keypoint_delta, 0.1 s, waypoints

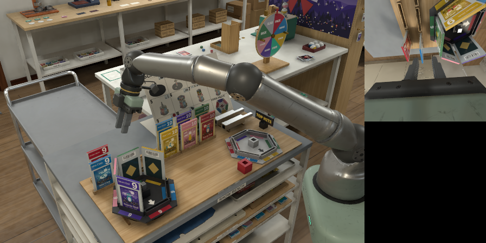R -216 632 983, -29 93 -21, 60 0 -80, 30. Base. Camera 1741, -1 53 85, 100 2 0

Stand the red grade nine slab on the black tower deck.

R499527533473484481472484480 B500500500
